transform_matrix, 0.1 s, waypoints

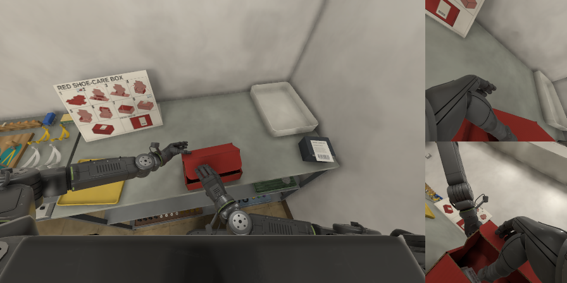R 327 39 159, 60 38 -71, 60 37 71, 70, tips 13 -2 104, 17 80 105, 4 81 105, -10 81 102, -23 80 90. L 486 113 124, 22 -95 -22, -81 -31 51, 81, tips 12 11 103, 18 -88 105, 3 -90 105, -10 -90 102, -23 -87 86. Base. Head 0 56. Camera 123 1 713, 56 0 -83, 0 -100 0
right matrix: -0.531 0.599 0.600 0.327 0.847 0.374 0.377 0.039 0.001 0.708 -0.706 0.159; gripper: 0.070; thumb: 0.013 -0.002 0.104; index: 0.017 0.080 0.105; middle: 0.004 0.081 0.105; ring: -0.010 0.081 0.102; little: -0.023 0.080 0.090
left matrix: 0.548 -0.806 0.224 0.486 -0.065 -0.308 -0.949 0.113 0.834 0.505 -0.221 0.124; gripper: 0.081; thumb: 0.012 0.011 0.103; index: 0.018 -0.088 0.105; middle: 0.003 -0.090 0.105; ring: -0.010 -0.090 0.102; little: -0.023 -0.087 0.086
base: 0.000 0.000 0.000
head: -0.001 0.977

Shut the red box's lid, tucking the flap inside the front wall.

right matrix: -0.531 0.603 0.596 0.327 0.848 0.376 0.374 0.038 0.001 0.704 -0.710 0.146; gripper: 0.069; index: 0.017 0.081 0.105; middle: 0.004 0.076 0.105; ring: -0.010 0.080 0.102; little: -0.023 0.081 0.090
left matrix: 0.523 -0.815 0.248 0.480 -0.062 -0.327 -0.943 0.113 0.850 0.478 -0.222 0.123; index: 0.018 -0.089 0.104; middle: 0.004 -0.090 0.105; ring: -0.011 -0.090 0.102; little: -0.024 -0.087 0.086
base: 0.000 -0.001 0.000
head: 0.002 0.976
